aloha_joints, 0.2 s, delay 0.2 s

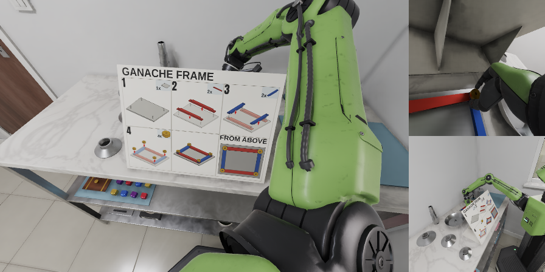R joints -47 133 71 74 56, 476 -404 42, 0 0 -100, -3 100 0, 18, tips 16 25 124, 16 71 126, 6 45 69, -10 42 62. Torso joints 555. Base. Head -38 48. Camera 112 -49 448, 53 -41 -74, -62 -79 0
[-0.828, 2.317, 1.238, 1.290, 0.977, 0.19, 0.016, 0.025, 0.124, 0.016, 0.071, 0.126, 0.006, 0.045, 0.069, -0.010, 0.042, 0.062, 0.555, 0.000, 0.000, 0.000, -0.663, 0.839]

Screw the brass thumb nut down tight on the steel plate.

[-0.829, 2.318, 1.238, 1.290, 0.977, 0.03, 0.002, 0.037, 0.124, 0.031, 0.059, 0.125, 0.006, 0.045, 0.069, -0.010, 0.042, 0.062, 0.555, 0.000, 0.000, 0.000, -0.662, 0.839]
